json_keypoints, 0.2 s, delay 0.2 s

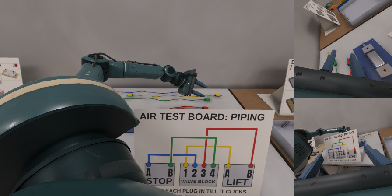R 352 -298 335, 20 98 -10, 96 -21 -16, 110. L 599 339 156, 73 -52 -44, -67 -39 -64, 36. Base. Head 55 40. Camera 77 70 543, 43 63 -64, 82 -57 0
{"right": {"points": [328.6, -414.9, 347.7, 289.5, -284.2, 345.8, 414.8, -311.7, 324.6]}, "left": {"points": [511.4, 402.2, 209.1, 580.0, 328.5, 138.0, 617.4, 350.3, 173.7]}, "base": [0.0, 0.0, 0.000], "head": [0.968, 0.697]}

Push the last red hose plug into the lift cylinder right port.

{"right": {"points": [328.7, -415.1, 347.6, 289.5, -284.3, 345.8, 414.8, -311.8, 324.5]}, "left": {"points": [556.0, 384.5, 196.3, 622.4, 313.3, 120.7, 658.6, 353.7, 135.3]}, "base": [0.1, 0.0, 0.000], "head": [0.966, 0.697]}
